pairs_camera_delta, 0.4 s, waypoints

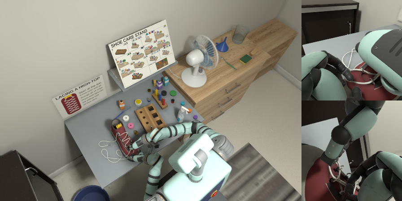R -122 293 1491, -47 18 86, -76 40 -50, 0, tips 15 32 90, 16 44 91, 6 37 57. L -98 337 1480, -22 -21 95, 91 -39 13, 6, tips 15 -26 91, 15 -53 92, 5 -37 62. Base. Camera 1505, 3 -55 -83

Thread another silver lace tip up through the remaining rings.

R: position x=+2 y=-14 z=-3 rotation rx=+0.0 ry=+0.1 rz=-0.1 thumb thumb_x=+0 thumb_y=+2 thumb_z=-1 index index_x=+0 index_y=-2 index_z=-1 middle middle_x=+0 middle_y=+0 middle_z=+1 | L: position x=+0 y=+0 z=+1 rotation rx=-0.3 ry=+0.3 rz=+0.3 grip=+1 thumb thumb_x=+0 thumb_y=+1 thumb_z=+0 index index_x=+0 index_y=+1 index_z=+0 middle middle_x=+0 middle_y=+0 middle_z=+0 | base forward=+0 left=+0 turn_left=+0.0
